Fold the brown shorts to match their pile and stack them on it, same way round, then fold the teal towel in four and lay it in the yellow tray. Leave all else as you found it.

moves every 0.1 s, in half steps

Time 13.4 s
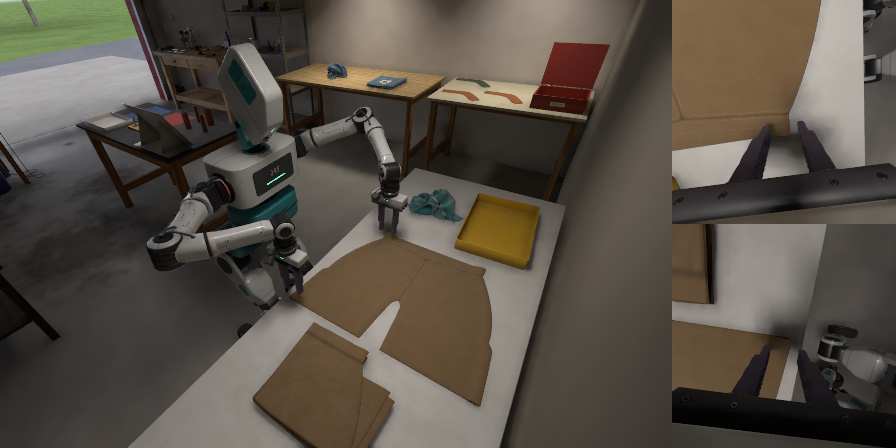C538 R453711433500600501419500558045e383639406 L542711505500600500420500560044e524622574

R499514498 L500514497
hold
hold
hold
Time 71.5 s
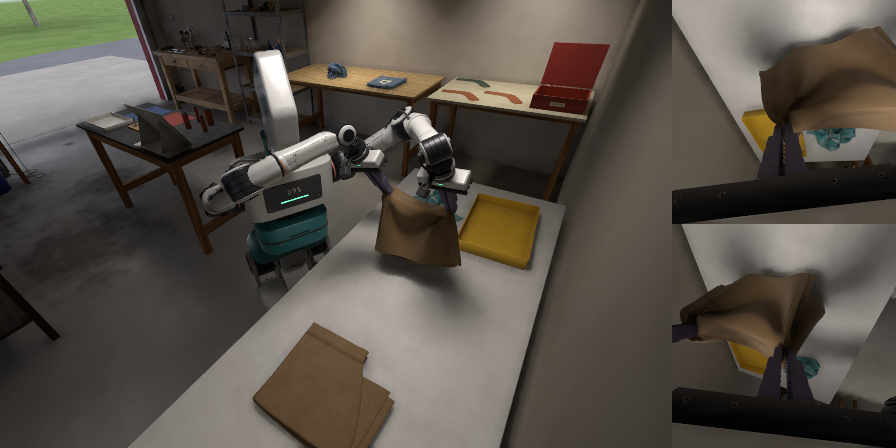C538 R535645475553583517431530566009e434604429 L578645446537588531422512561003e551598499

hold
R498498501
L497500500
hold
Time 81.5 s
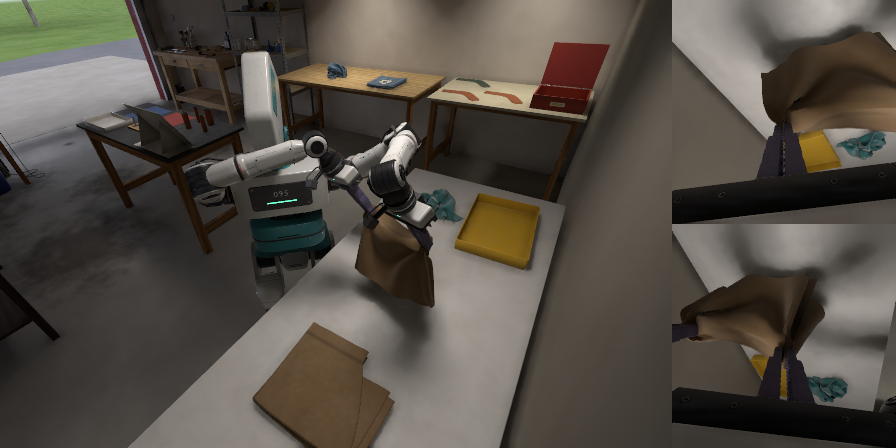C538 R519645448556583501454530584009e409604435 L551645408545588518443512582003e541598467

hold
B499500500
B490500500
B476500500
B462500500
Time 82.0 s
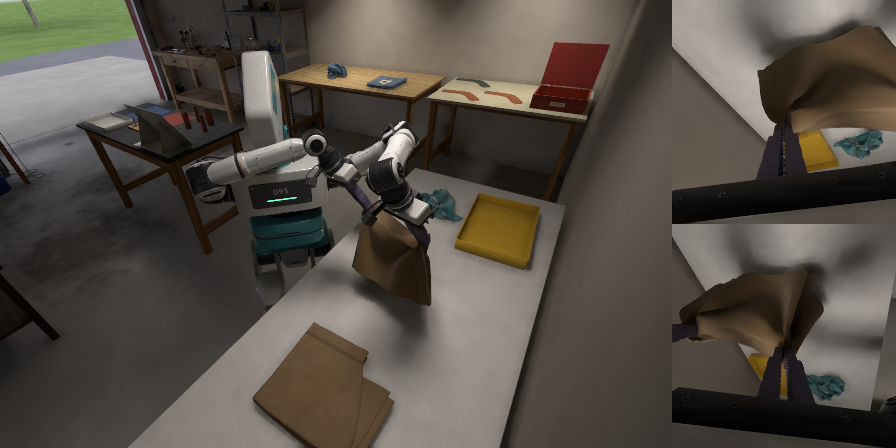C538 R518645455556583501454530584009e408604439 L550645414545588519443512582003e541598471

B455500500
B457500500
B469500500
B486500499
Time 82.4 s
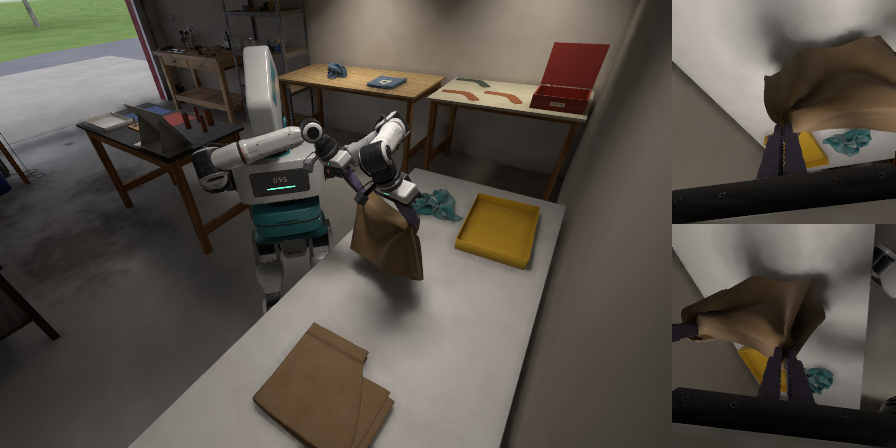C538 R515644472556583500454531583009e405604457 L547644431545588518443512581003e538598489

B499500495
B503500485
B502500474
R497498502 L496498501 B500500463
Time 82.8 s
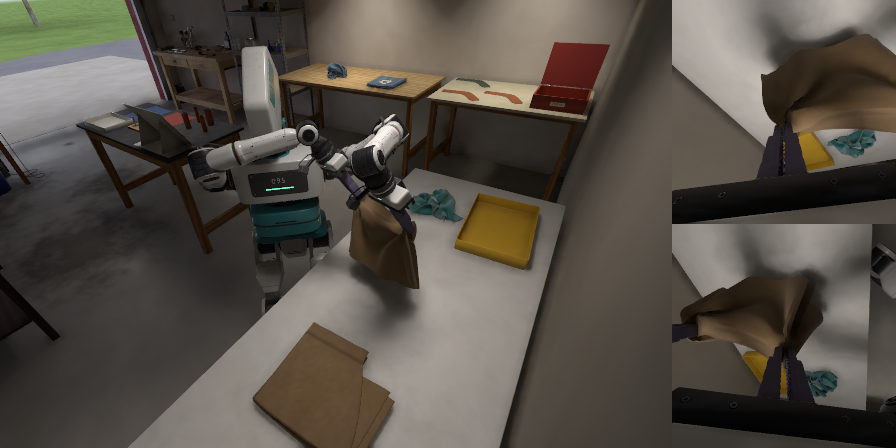C538 R511645466555583497459530586009e402604458 L541645424545588516448512585003e536598484

B499500452
B499500443
R499498498 L499498498 B500500436
B500500431
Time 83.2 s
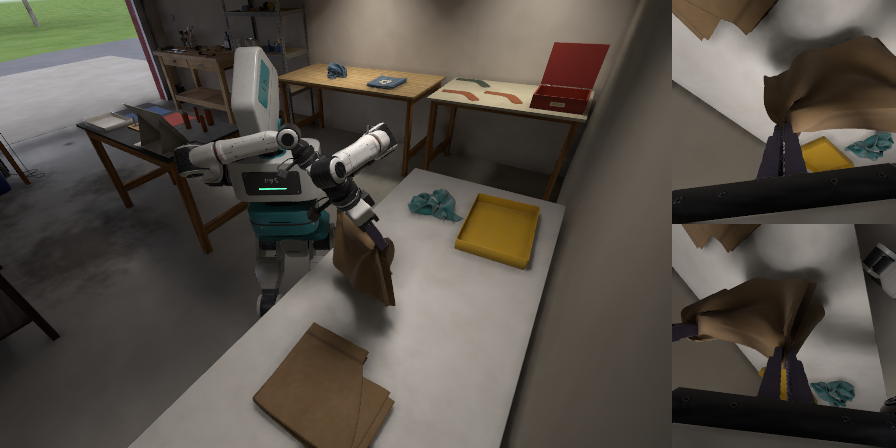C538 R497645454554583487475530592009e389604465 L519645407548588507464512593003e525598469

B500500426
R498500501 B500500423
B500500423
B500500424
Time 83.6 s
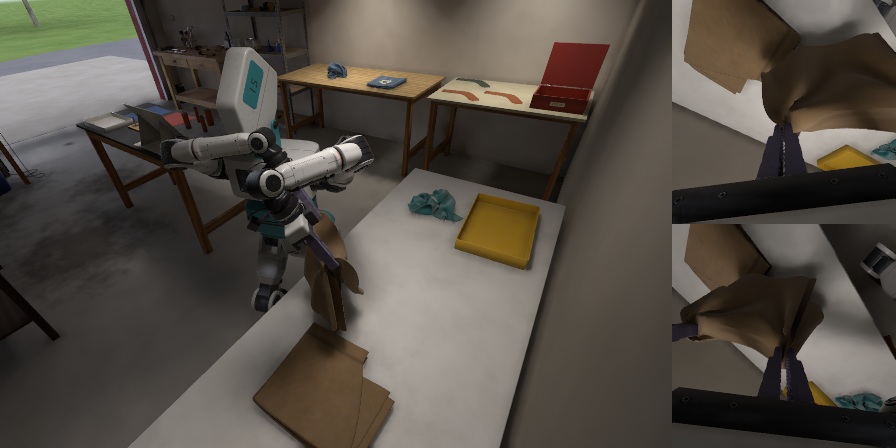C538 R476645442550583475497530595008e373604478 L486645392548588496487512598003e507598450

B500500426
B500500430
B500500437
B500500444
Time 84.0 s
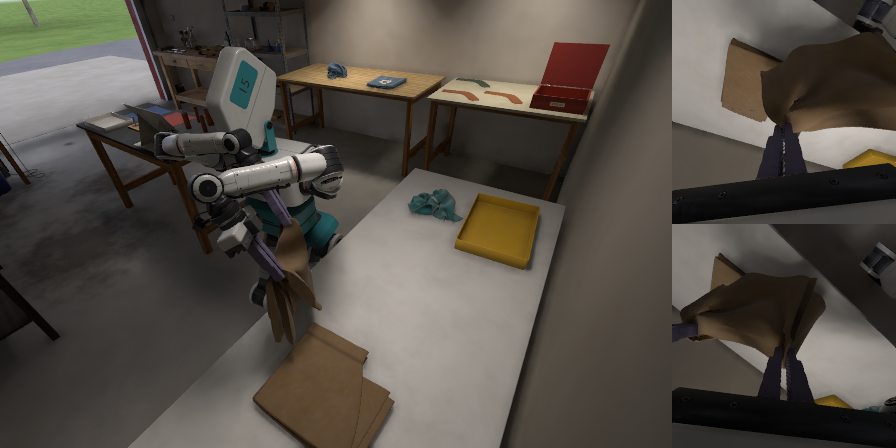C538 R455645437544583466517530594008e362604493 L455645385546588486507512599003e487598437

B500500453
B500500463
B500500474
L503500500 B500500485
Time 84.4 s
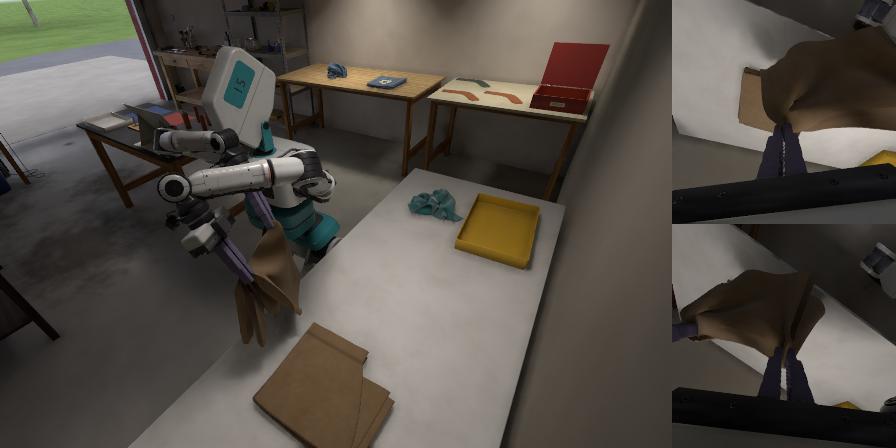C538 R445645435540583461527530592008e358604503 L439645384545588481517512598003e474598432

R503500500 L504500499 B502500495
B509500500
L500500500 B520500501
R498500497 B532500500
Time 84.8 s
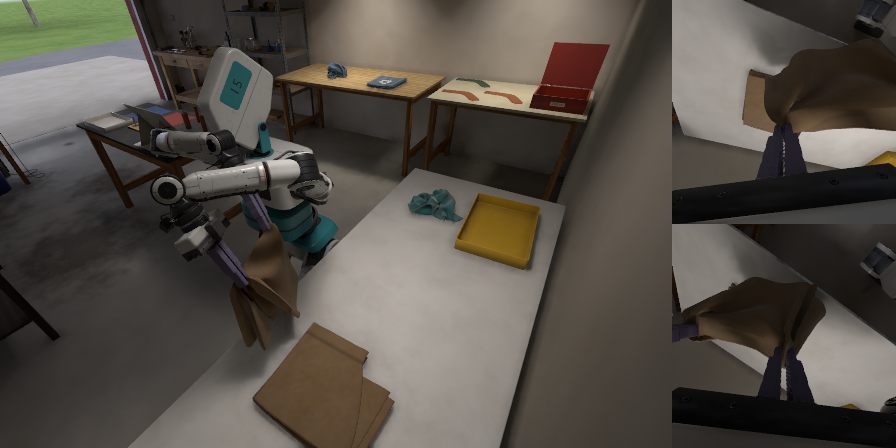C538 R442645431539583461527530591008e355604500 L436645379544588481518512598003e472598429

B543500499
B552500499
B559500500
L499500498 B563500500
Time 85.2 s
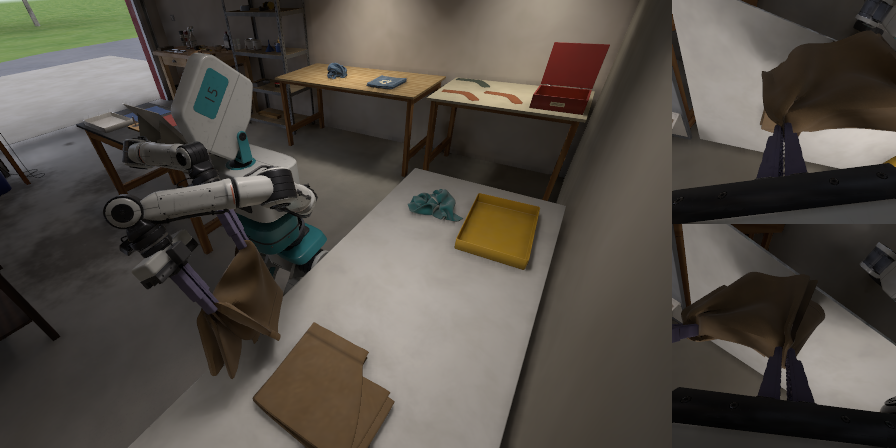C538 R428645412540583461527530591008e342604483 L422645360544588481518512598003e459598411

B564500500
B563500500
B561500500
B556500500
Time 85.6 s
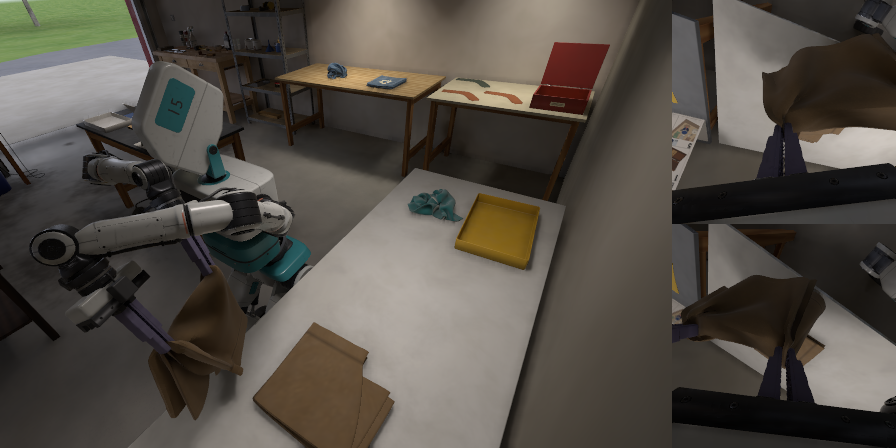C538 R411645389540583461527530592008e326604460 L405645338544588481518512598003e442598388

B548500500
B539500500
B528500500
B517500500
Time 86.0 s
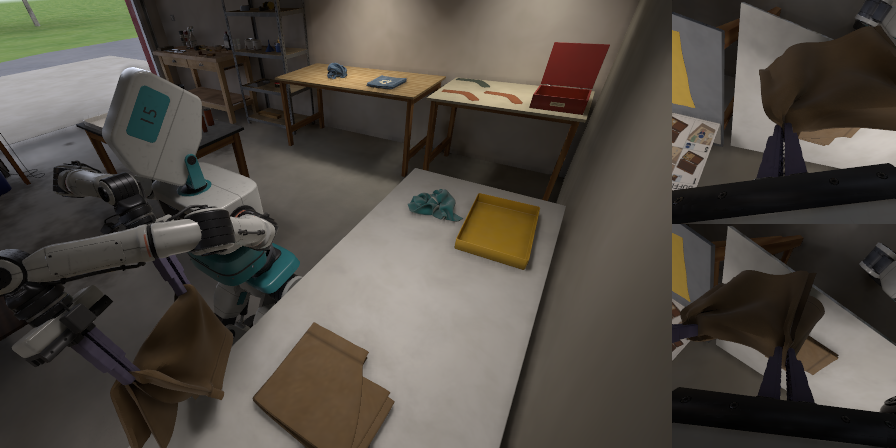C538 R402645376540583461527530592008e315604446 L396645325545588482518512598003e431598374

B506500501
B501500506
B502500515
B506500525
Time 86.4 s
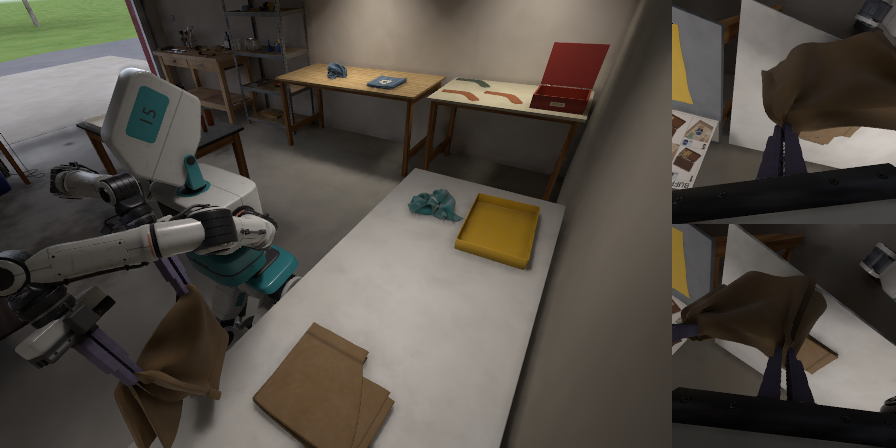C538 R404645376541583462524530592008e315604442 L400645325545588482515512598003e432598373

L500502497 B508500534
R502500499 L502500499 B510500542
L504498502 B512500550
B513501558
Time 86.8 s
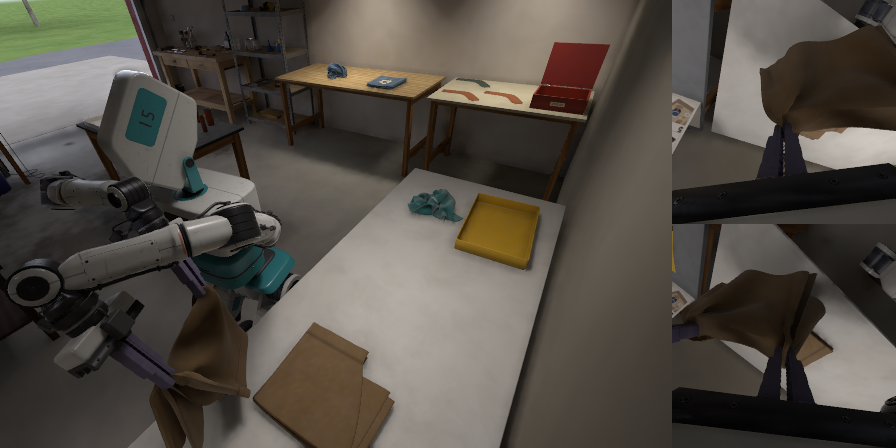C538 R416645375546583468511530595008e318604429 L419645323547588489501512599003e443598376

B514501564
B516501569
B517501573
R501500502 L500500500 B517501577
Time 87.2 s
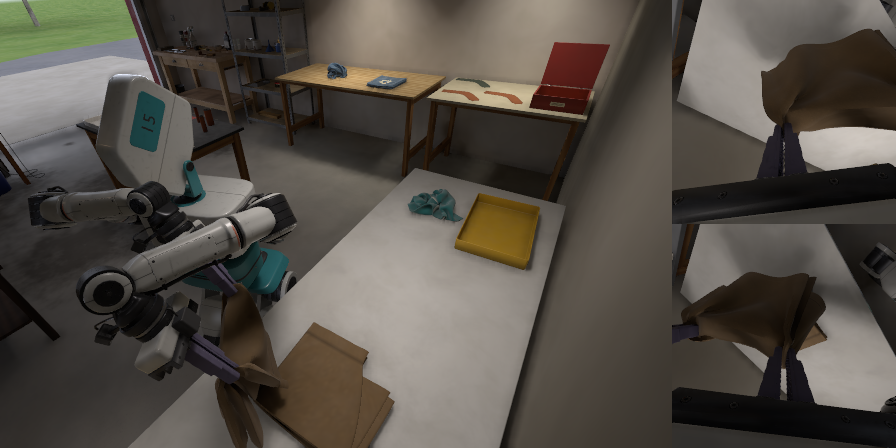C538 R434645375551583479491530595008e326604409 L448645326548588499480512597003e461598382

B517501579
B518502580
L500498500 B518502580
B517501579
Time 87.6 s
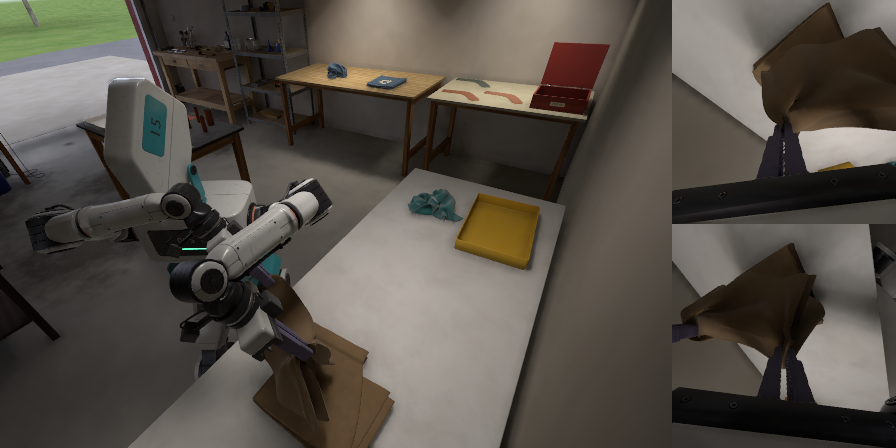C538 R455645382555583492468530590009e342604388 L480645337547588511457512589003e478598395

B516501576
B516501572
B515501568
R499498498 B514501562
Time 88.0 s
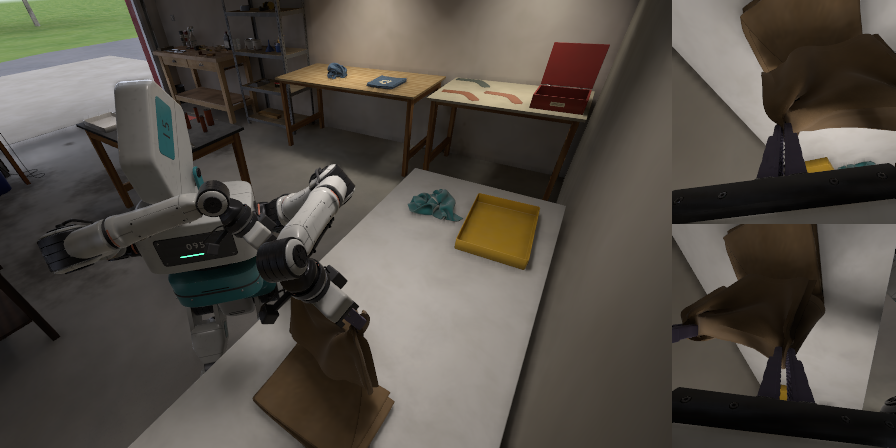C538 R471645391555583504449530581009e360604372 L506645353543588521438512578003e491598409

B513501556
B511500549
L499500498 B509500541
B507500532
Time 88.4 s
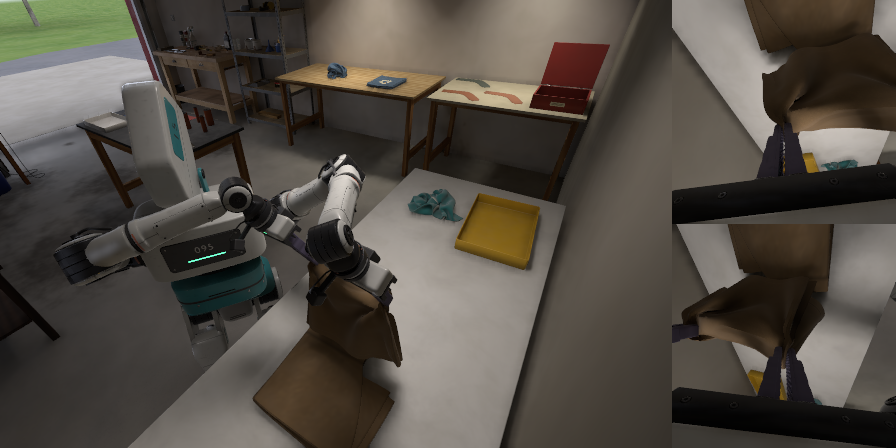C538 R480645399554583512438530573009e374604364 L520645366540588527428512568003e498598421

B505500522
L499498498 B503500513
R496498498 L496498498
hold
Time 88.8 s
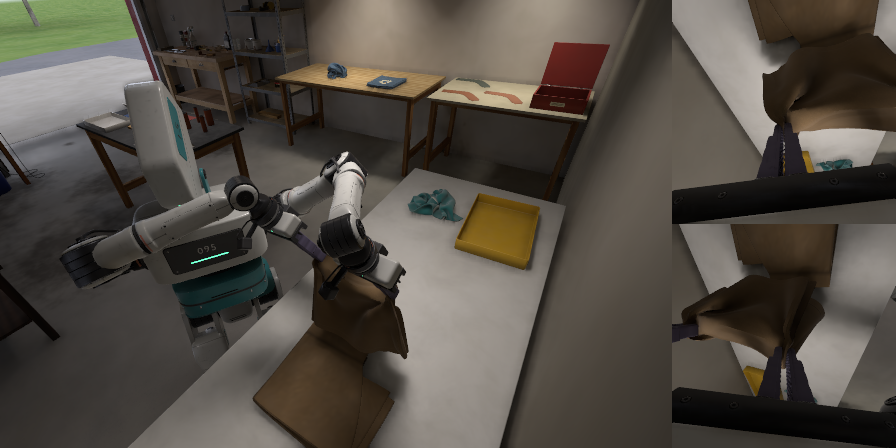C538 R481645401554583514436530570009e378604362 L522645369539588528426512566003e500598424

hold
R500500500
hold
hold
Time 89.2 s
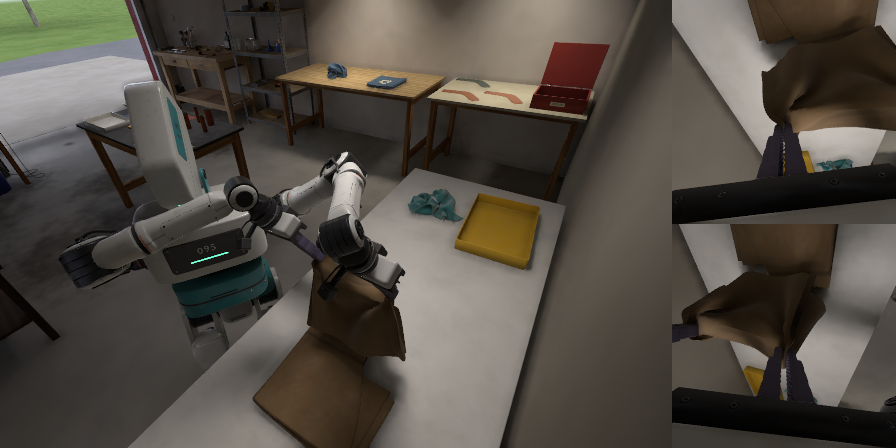C538 R481645401554583514436530571009e378604362 L522645369539588528426512566003e500598424

hold
hold
hold
hold
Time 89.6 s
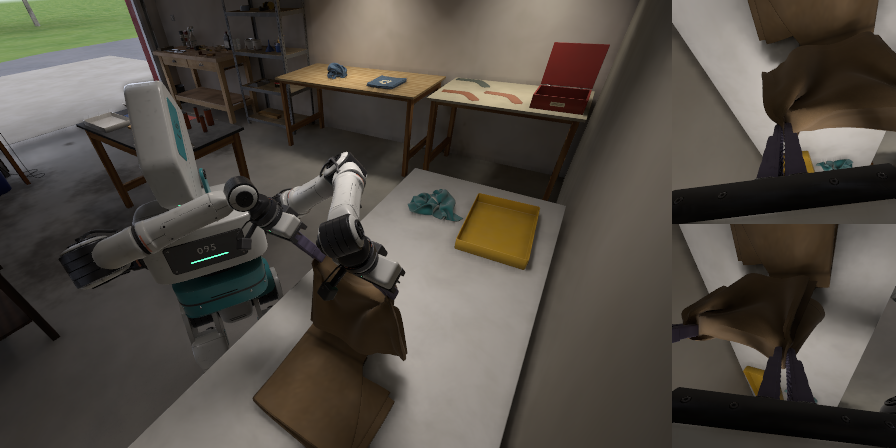C538 R481645401554583514436530571009e378604362 L522645369539588528426512566003e500598424

hold
hold
hold
hold
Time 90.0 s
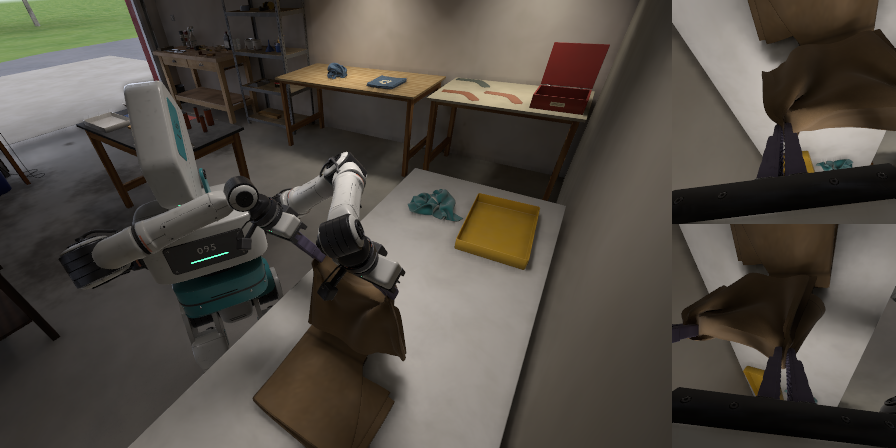C538 R481645401554583514436530570009e378604362 L522645369539588528426512566003e500598424

hold
hold
hold
hold
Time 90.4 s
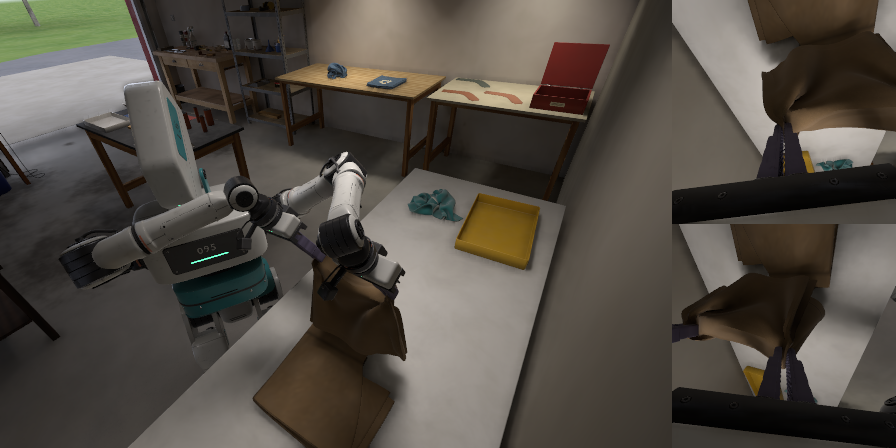C538 R481645401554583514436530570009e378604362 L522645369539588528426512566003e500598424

hold
hold
hold
hold
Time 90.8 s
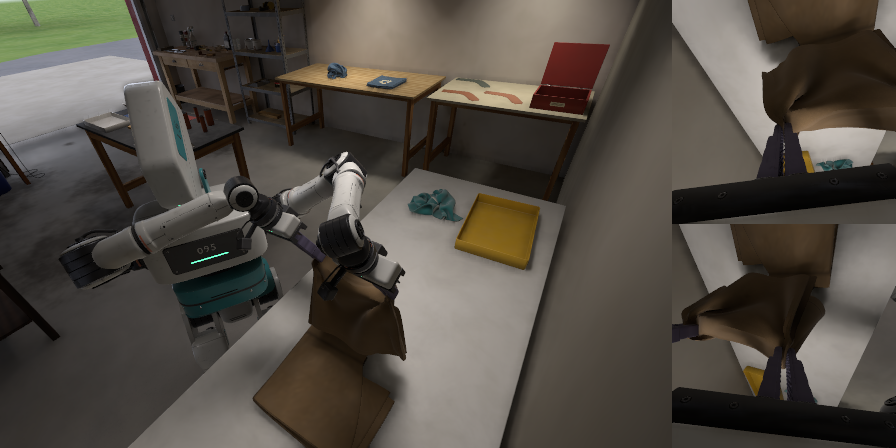C538 R481645401554583514436530570009e378604362 L522645369539588528426512566003e500598424

hold
hold
hold
hold
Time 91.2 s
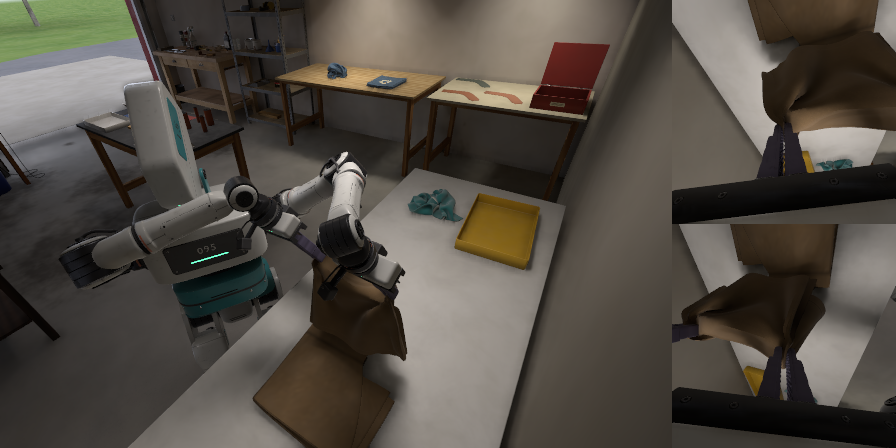C538 R481645401554583514436530570009e378604362 L522645369539588528426512566003e500598424

hold
hold
hold
hold
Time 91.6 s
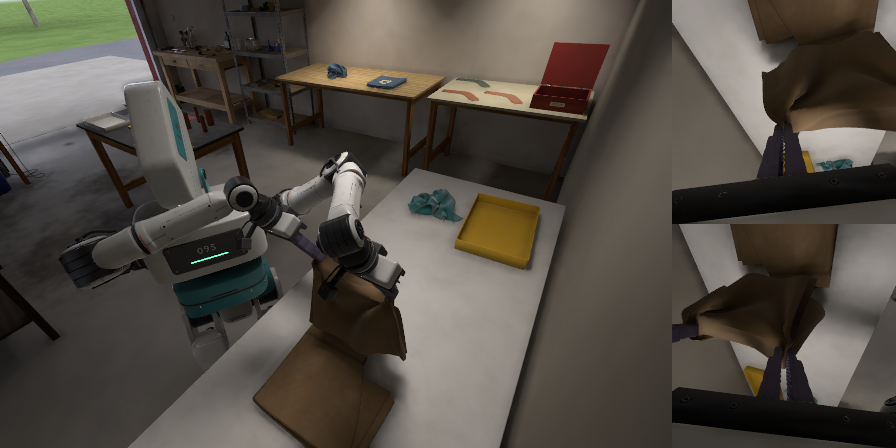C538 R481645401554583514436530570009e378604362 L522645369539588528426512566003e500598424

hold
hold
hold
hold
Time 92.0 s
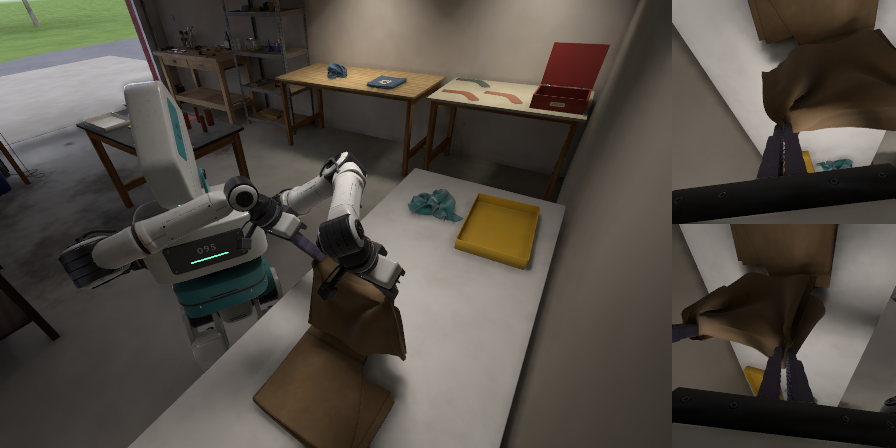C538 R481645401554583514436530570009e378604362 L522645369539588528426512566003e500598424

hold
hold
hold
hold
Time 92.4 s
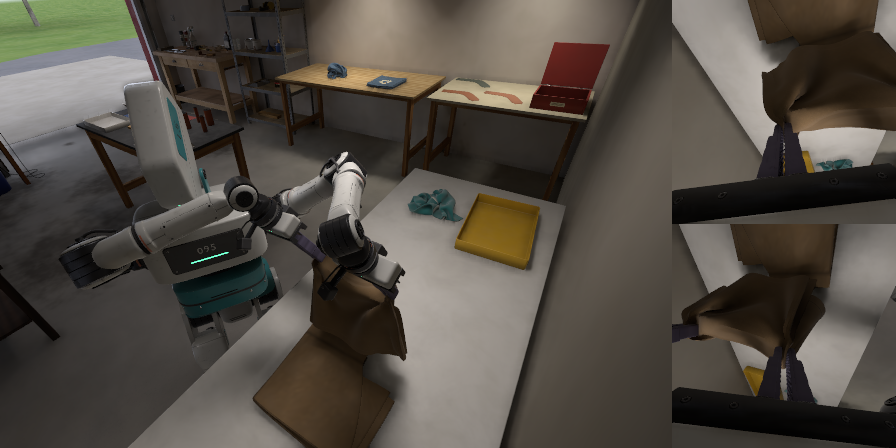C538 R481645401554583514436530570009e378604362 L522645369539588528426512566003e500598424

hold
hold
hold
hold
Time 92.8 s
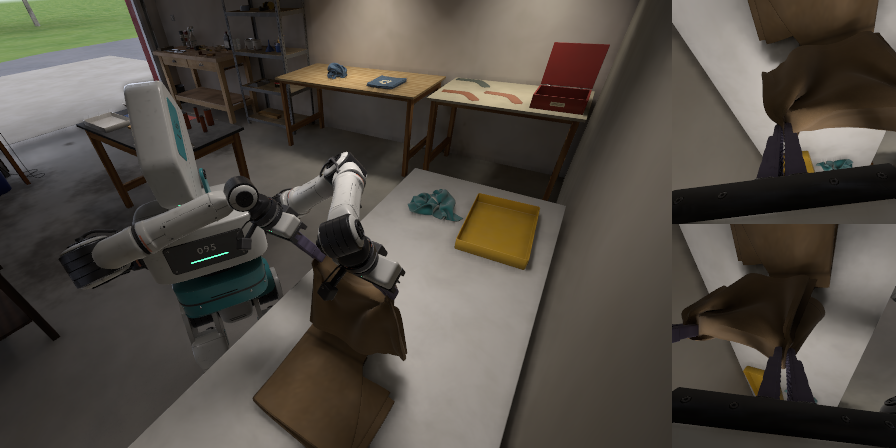C538 R481645401554583514436530570009e378604362 L522645369539588528426512566003e500598424

hold
hold
hold
hold
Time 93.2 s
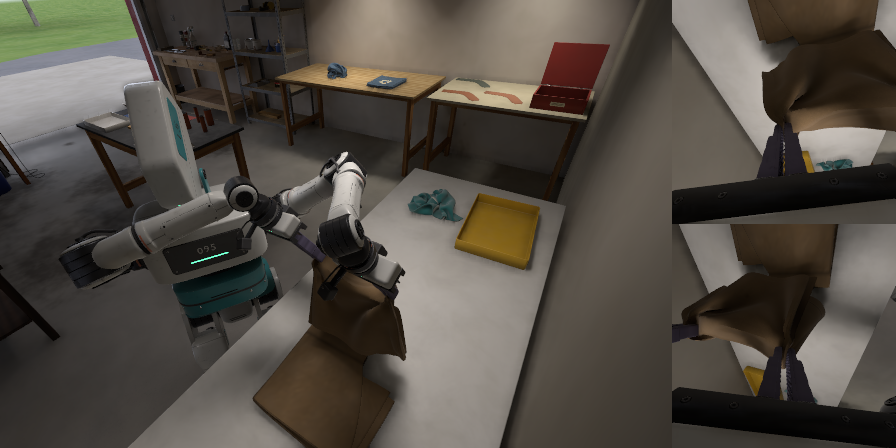C538 R481645401554583514436530570009e378604362 L522645369539588528426512566003e500598424

hold
hold
hold
hold
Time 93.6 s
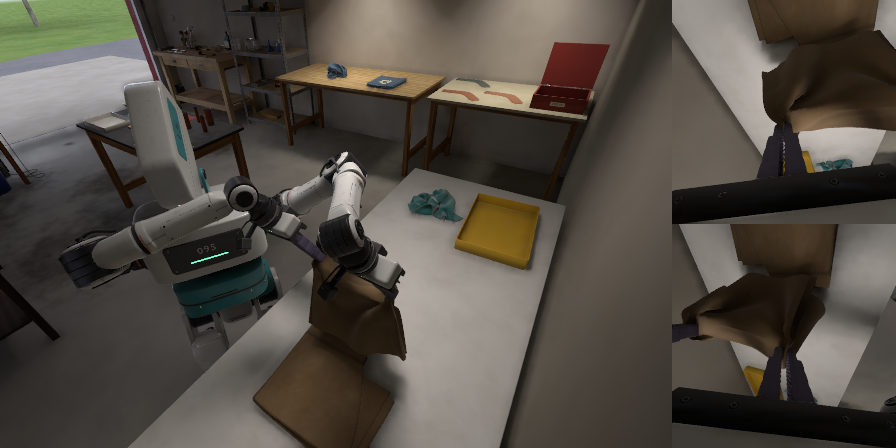C538 R481645401554583514436530570009e378604362 L522645369539588528426512566003e500598424

R501508502 L502508503
R502520503500498500500 L505520506498498501500
R504536505498498501500 L509536508
R502546503497496502500 L509546508497496502500
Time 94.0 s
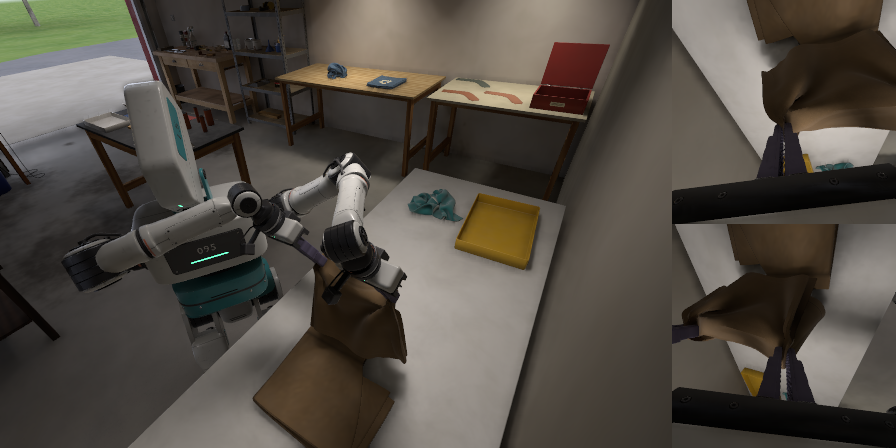C538 R482651401553584514435530570009e379606361 L524651370538588528425512565003e502600426

R502550503497496502500 L505550506497496502500
R500552500497496502500 L500550500497496502500
R493550490494498502500 L494548489495498504500
R486546481494500505500 L487546480492500503500
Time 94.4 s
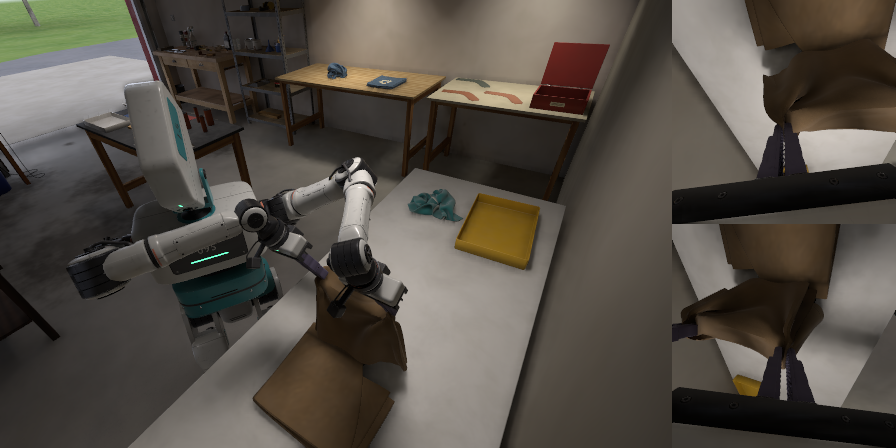C538 R481662400551585512433531567009e380609359 L523662369536590526423512563003e506604427

R479540473494500505500 L481542474492500503500
R477536467494500505500 L477536470494500505500
R476532465494500505500 L476534465494500505500
R475534467494500505500 L475534464494500505500
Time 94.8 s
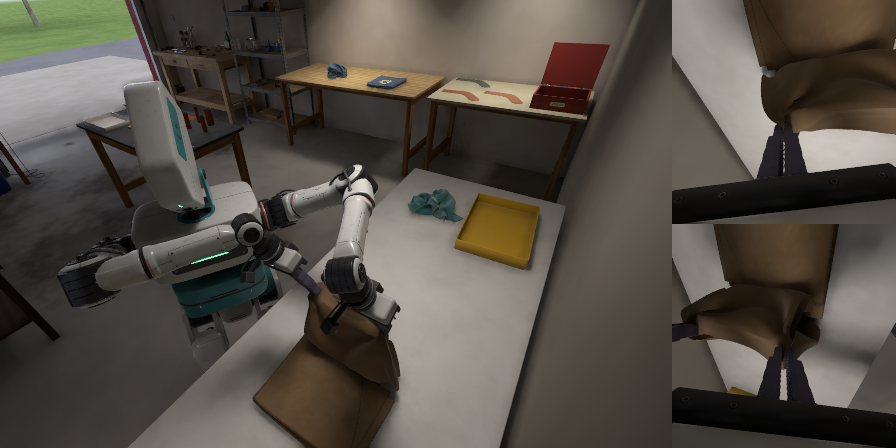C538 R476670393548587508432532566009e377611356 L518670363533592522423513562003e506607423

R475534464494500505500 L476534465494500505500
R475534464494500505500 L476532465494500505500e493508480
R476532465494500505500 L475532464492500506500e491506482
R473532465492500506500 L473532465491500504500
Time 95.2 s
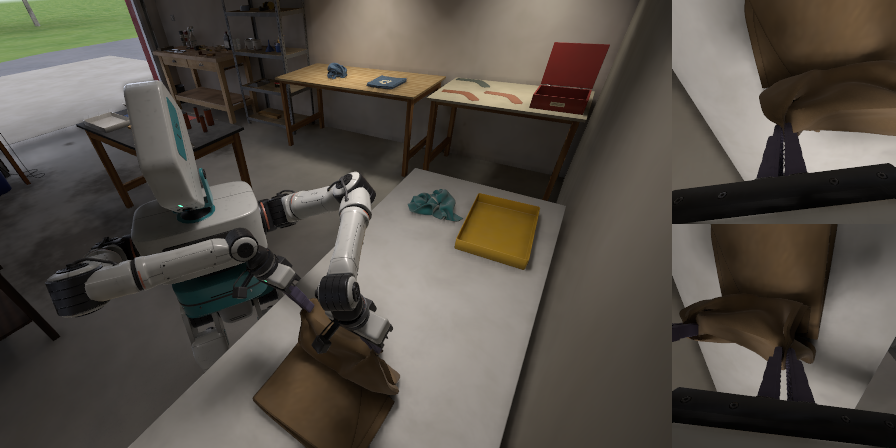C538 R471677386545589503431533564009e373612352 L513677355529594517422513562003e504609418

R475532464492500506500 L475532464492500503500
R474530462494500505500 L474530462494500505500
R473528461494500505500 L474530462492500506500
R472528463492500506500 L474528462492500506500
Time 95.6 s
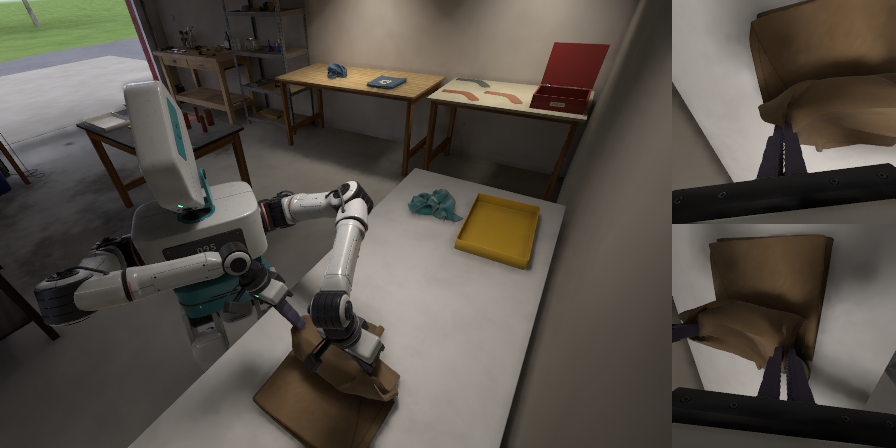C538 R465684377542591499429533562009e368614349 L507684347526596512422513561003e503612413

R472526463492500506500 L473526461491500504500
R473524461494500505500 L473524461492500503500
R475520464495500504500e481500492 L475520464494500505500
R478518471495500504500 L479516468494500505500
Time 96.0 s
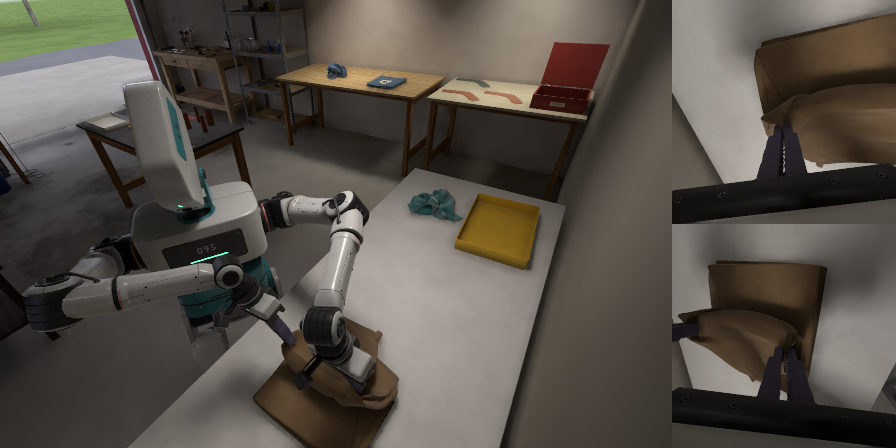C538 R459689370539592495428534561009e364615347 L501689339522597508421513560003e500616408

R484512479495500504500 L484510479
R491508484 L489508486496502501500
hold
R499500498 L499500498498500501500
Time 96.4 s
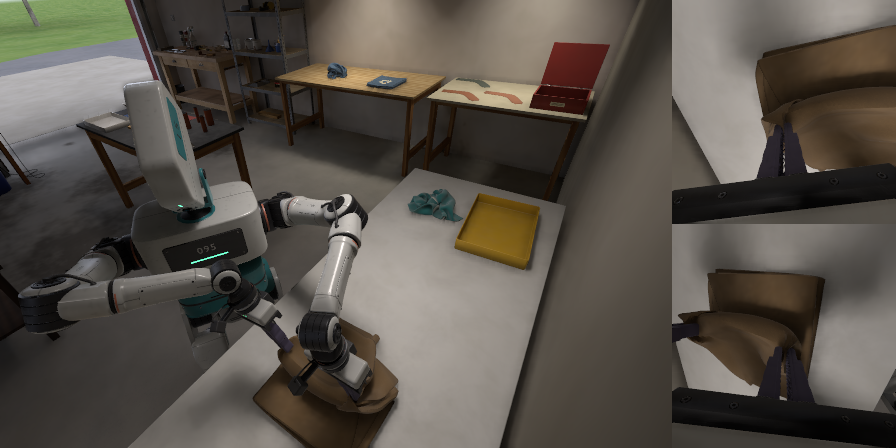C538 R457691367537592493427534560009e362615346 L499691336522597505422514561003e499617406

hold
hold
hold
R496504495498500501500 L496504495
R493508490 L493508488498500501500
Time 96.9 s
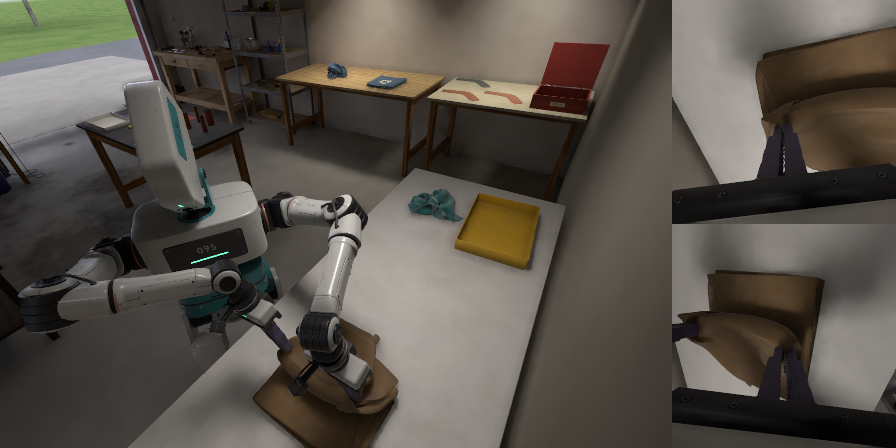C538 R457691366537593492427534560009e362615346 L499691336521598505421514560003e499617406

R487516482497500502500 L487516480497500502500
R483522478495500504500 L485522476495500504500
R483522475495500504500 L482524473495500504500
R483522475495500504500 L479522473494500502500
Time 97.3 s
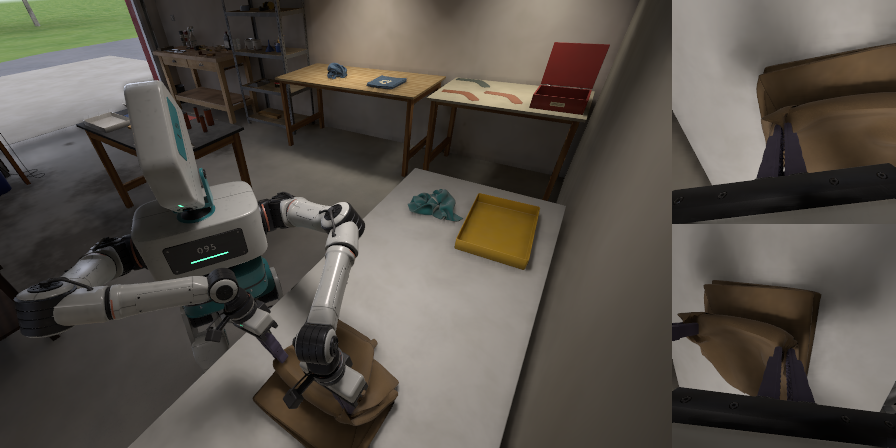C538 R453696362535593490427534559009e360616345 L495696331519598503421513560003e497620402

R482522473495500504500 L479522473494500502500
R482522473495500504500 L482520473494500505500
R481522474495500504500 L482520473494500505500
R481522474495500504500 L481520472495500504500
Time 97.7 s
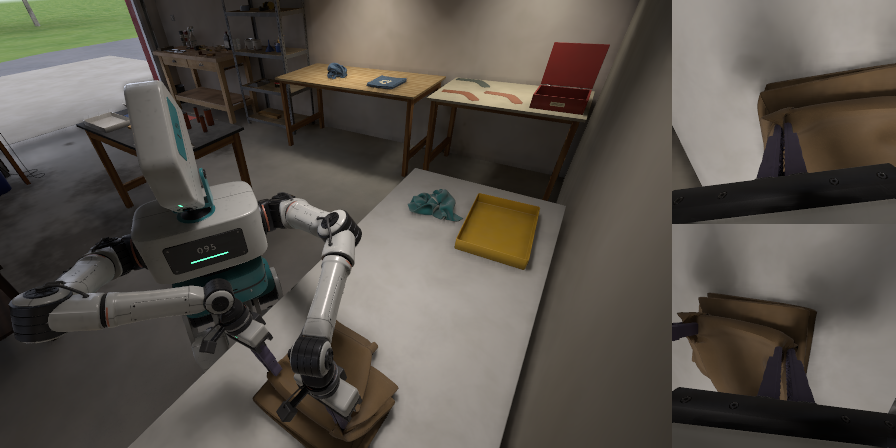C538 R449701356532594487426534558009e358618344 L491700325516599499421514559003e494623399

R482520473495500504500 L481522472494500502500
R482520473494502505500 L481522472492500503500
R482520473494502505500 L481520472494500505500
R482520473492500503500 L481520472494500505500
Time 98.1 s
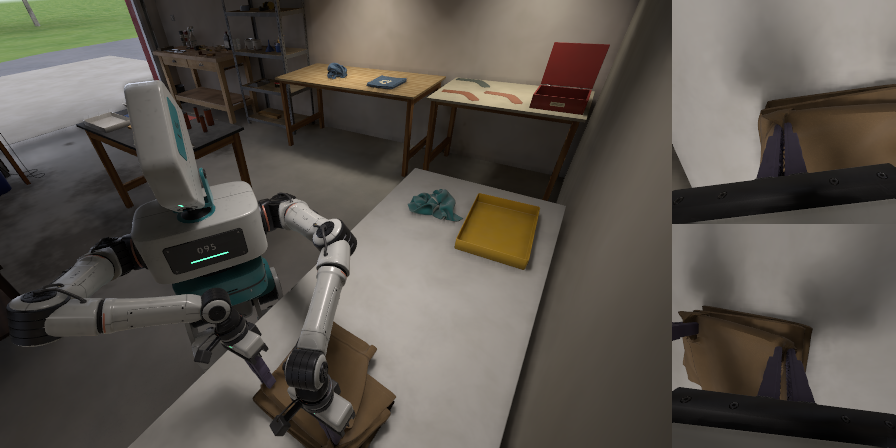C538 R445705351529594483425534557009e356619343 L486705319513599495420514559003e491627396

R483518475 L482518473492500503500
R487514480497500502500 L486516478494500502500
R491510484498500504500 L490510483497500502500
R493508488497500502500 L493508488
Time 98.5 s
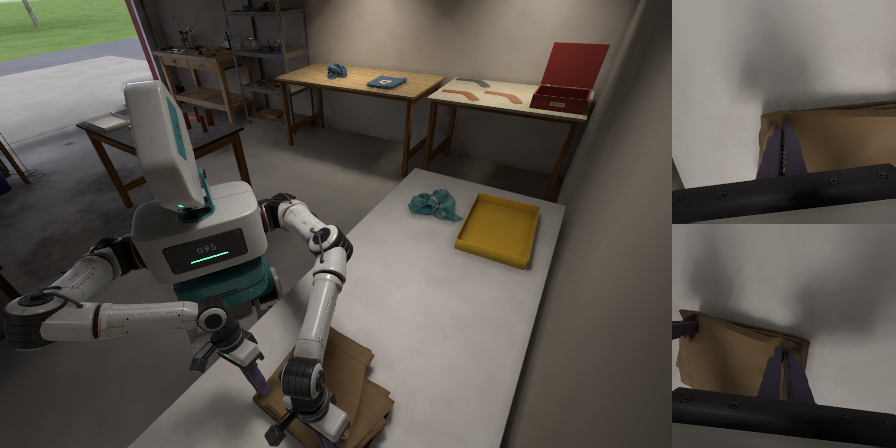C538 R442708347528594480424534556009e355621342 L484708315512599492420514558003e489630393

R495506494 L495506494498500501500
hold
hold
hold
R500502500501500502540 L500502500500500500540
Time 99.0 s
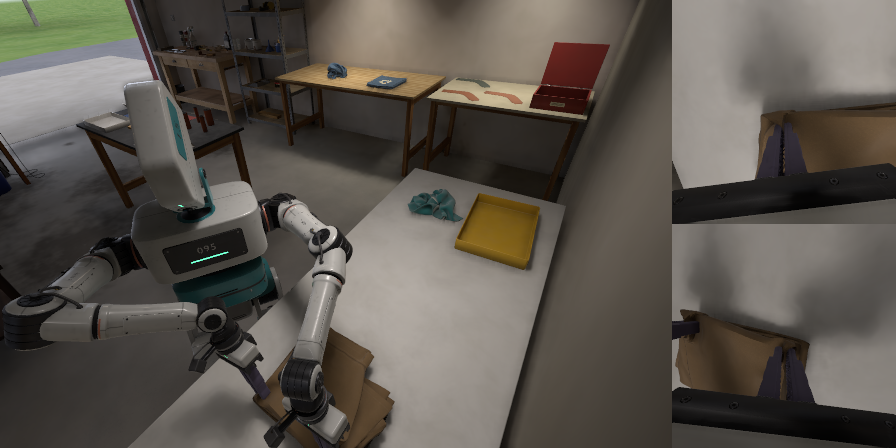C538 R442708346528594480424535555009e354621342 L483708315511599492420514558003e489630393

R500502500501500502540 L500502500500500500540
R499502498500500500540 L502502499500500500540
R499502498498500501540 L500502497500500500540
R499502498498500501540 L499502498501500502539
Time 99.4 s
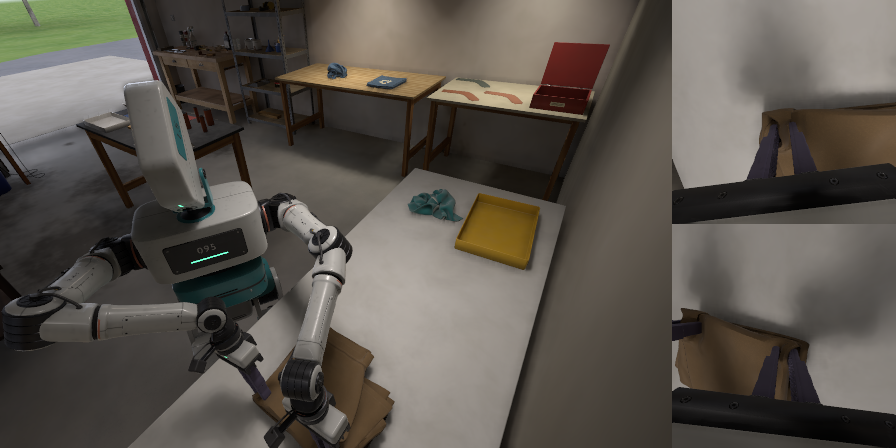C538 R442708346528594480424534555027e354621342 L483708314512599492420514558029e488631393

R500502500500500500523
L500502503500500500500
hold
R498502501501500502500
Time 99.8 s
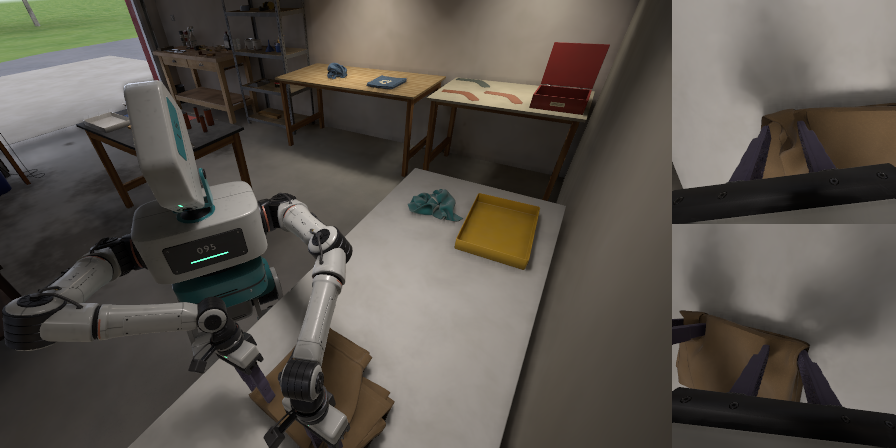C538 R442708346528594480424535555049e354621342 L483708314511599492420514558046e489631393

R495502504502500503500 L503502498
R494502505502500503500e502494503 L508500497499500498500
R490502507505500506500 L512500493498500497500
R487502510507500510500 L518498491496500495500
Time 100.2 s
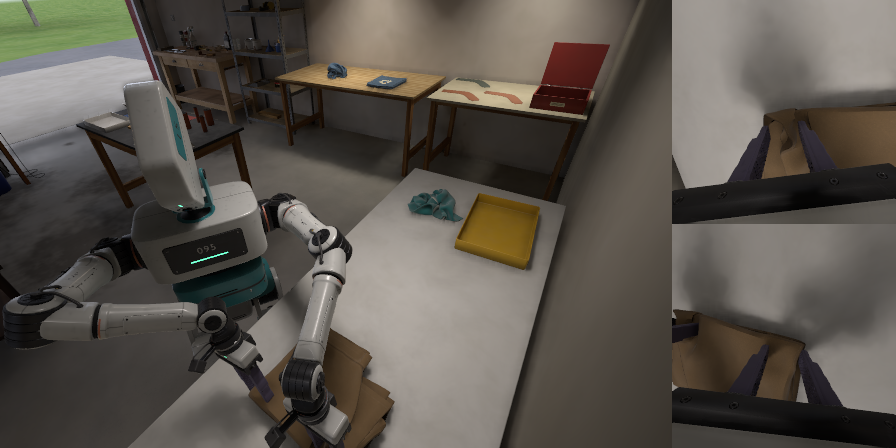C538 R440709347525595482423531556050e355620342 L485708314512599491420515558046e488631393

R487502510507500510500 L516500491496500495500
R487504510504500509500 L514498492496500495500
R490504507503500508500 L511498494
R495502504 L508500497
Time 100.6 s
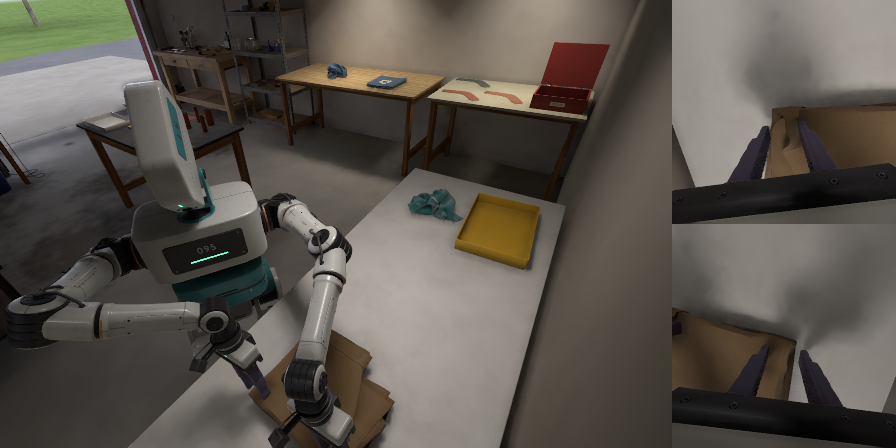C538 R438709349519597486421523557050e356620342 L487707312515598489420518558046e488631393

R498500501501500502500 L503500498
L502500499
hold
R500502500
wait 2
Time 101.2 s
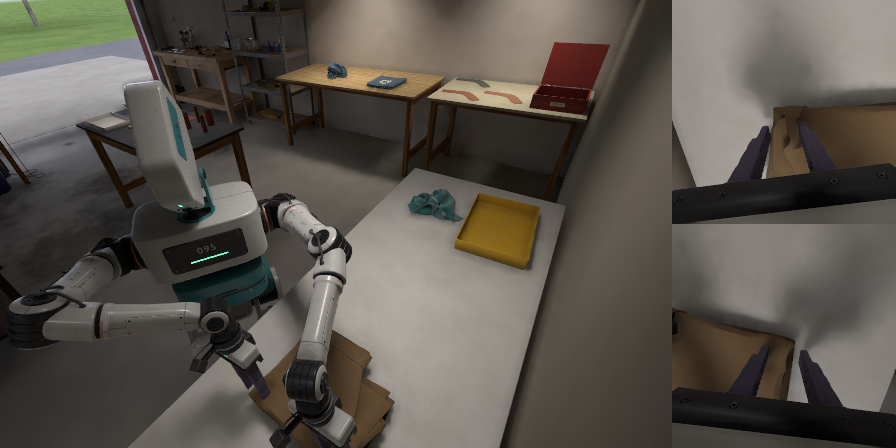C538 R438709349518597486421523557050e356620342 L488707312515598489420518558046e488631393

hold
hold
R499502498
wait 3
R497500502 L505500496500500497500
